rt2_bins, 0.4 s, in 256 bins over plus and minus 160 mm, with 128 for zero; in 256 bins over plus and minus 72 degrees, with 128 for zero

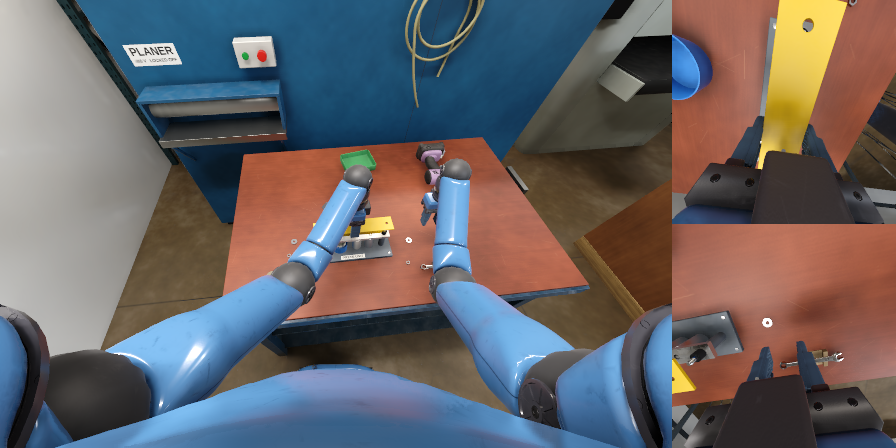R 607 -328 144, 0 0 -100, 11 -99 0, 36. L 578 -59 149, -1 0 -100, -99 -11 1, 54. Base. Head 0 55. Camera 104 1 845, 57 0 -82, 0 -100 0

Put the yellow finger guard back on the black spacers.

0 128 128 128 128 128 128 158 128 128 123 128 128 128 136 128 128 128 128 128
